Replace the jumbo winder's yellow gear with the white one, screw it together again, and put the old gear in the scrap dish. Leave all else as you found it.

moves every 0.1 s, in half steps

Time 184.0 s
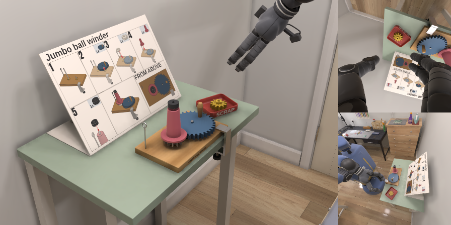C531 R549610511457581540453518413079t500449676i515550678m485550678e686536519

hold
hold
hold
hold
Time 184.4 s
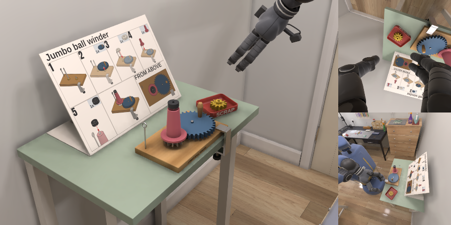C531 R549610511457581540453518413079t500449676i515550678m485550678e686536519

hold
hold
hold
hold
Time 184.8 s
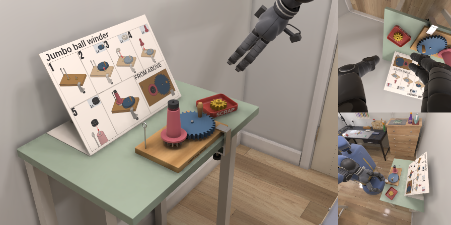C531 R549610511457581540453518413079t500449676i515550678m485550678e686536519

done
